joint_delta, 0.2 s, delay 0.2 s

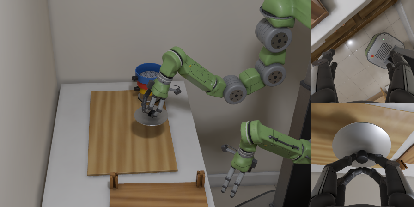R joints 18 -5 58 78 130 136 38, 556 -347 152, 39 -11 -91, 28 96 1, 22, tips 18 -19 145, 18 19 146, -18 5 141, -18 -5 141. L joints -21 -18 41 97 120 158 164, 388 42 21, 0 -14 -99, -89 -45 6, 126, tips 18 74 147, 18 -74 147, -18 -74 147, -18 74 147. Torso joints 645. Base. Camera 1324 982 1256, -42 -70 -57, -86 50 2

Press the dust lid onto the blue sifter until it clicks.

R606487572480417584472485t500522491i500469485m500483491r500517491 B500500500
